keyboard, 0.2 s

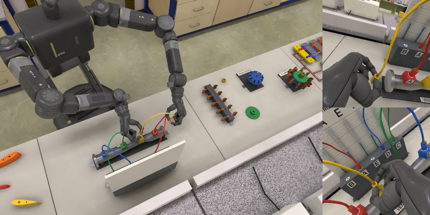R -20 1022 446, 83 43 -36, -40 1 -92, 2, tips 17 34 106, 21 57 108, 6 45 62, -10 43 55, -22 42 51. L 115 1055 540, -53 65 -55, -72 0 69, 2, tips 17 -35 105, 18 -59 108, 6 -45 62, -10 -43 56, -22 -42 51. Base. Camera 1120, 6 86 51, 100 -7 0

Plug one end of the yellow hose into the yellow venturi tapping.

R> d1 f6 x2 thumb 0 0 -1 L> x2 thumb 1 0 1
